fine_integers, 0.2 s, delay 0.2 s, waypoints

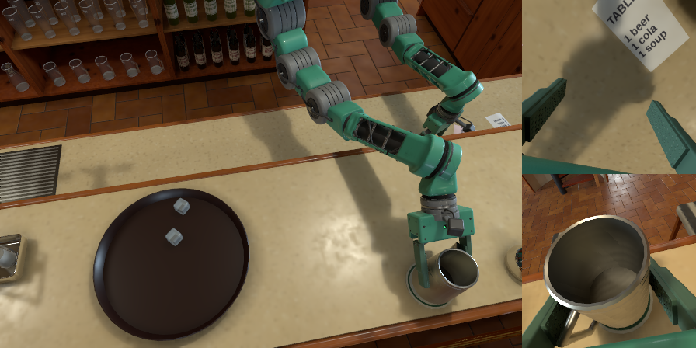R 802 -401 308, 73 -33 -59, -41 -91 1, 80. L 473 58 53, 0 0 -100, 0 -100 0, 104. Base. Camera 751 -812 1029, -43 29 -86, 56 83 0
80171,-40129,30823,25841,-5463,13075,7997,47280,5848,5314,-31412,0,-12,10400,0,0,0

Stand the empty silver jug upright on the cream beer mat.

80089,-40202,29420,25838,-5429,13127,7049,47277,5829,5314,-31417,-2,-8,10400,-4,-13,-3
